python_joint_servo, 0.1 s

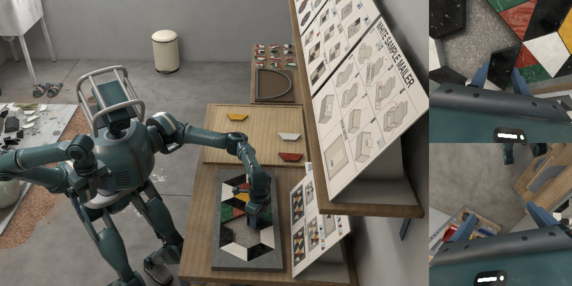R joints -6 137 44 96 -36 108 -142, 320 -266 1161, 0 0 -100, 0 100 0, 110. L joints 89 32 -76 67 84 -102 48, 577 222 878, 0 0 -100, -23 97 -1, 48. Torso joints 252. Base. Camera 1299 -648 2130, -58 53 -61, 69 72 -3
right.servo_j([-0.113, 2.398, 0.770, 1.679, -0.630, 1.881, -2.483])
right.gripper.move(0.110)
left.servo_j([1.547, 0.552, -1.319, 1.177, 1.461, -1.778, 0.842])
left.gripper.move(0.048)
torso.move(0.252)
base.move(0.000, 0.000, 0.000)

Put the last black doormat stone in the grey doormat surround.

left.servo_j([1.548, 0.553, -1.319, 1.176, 1.460, -1.780, 0.840])
left.gripper.move(0.039)
